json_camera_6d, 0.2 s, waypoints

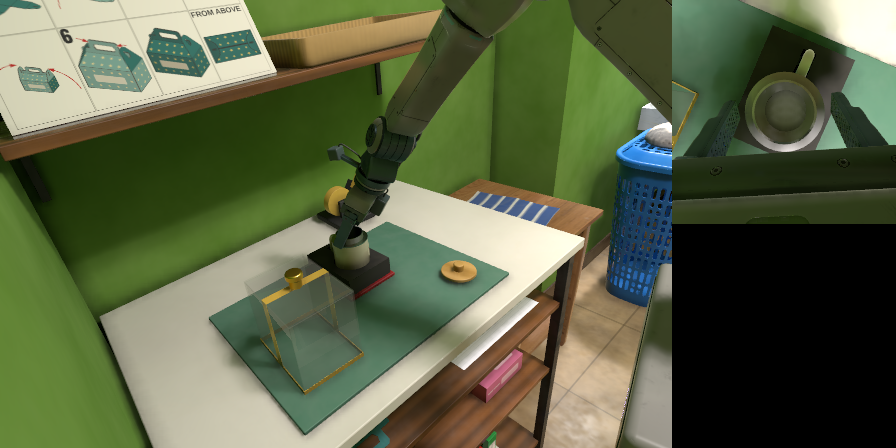R 26 13 855, -31 72 62, 40 -50 77, 84. Camera 543, -14 -87 -47
{"arm": {"position": [0.026, 0.013, 0.855], "rotation": [-0.863, -0.487, 0.132, 0.398, -0.496, 0.772], "gripper": 0.084}}

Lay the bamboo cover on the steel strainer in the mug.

{"arm": {"position": [0.045, 0.003, 0.844], "rotation": [-0.862, -0.489, 0.135, 0.402, -0.496, 0.770], "gripper": 0.084}}
